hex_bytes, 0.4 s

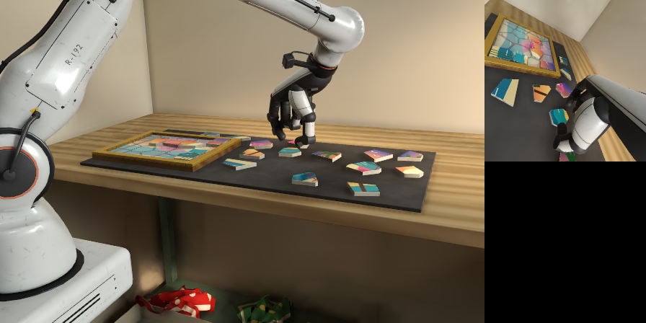R 106 276 1035, -1 100 0, -49 0 87, 30, tips 23 31 156, 23 102 158, 9 61 105, -14 57 93, -30 56 84. Camera 309, -1 29 96, 100 3 0

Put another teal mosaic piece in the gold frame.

7FA80482A800800800C8E800800800800800800800800800800800800800800800
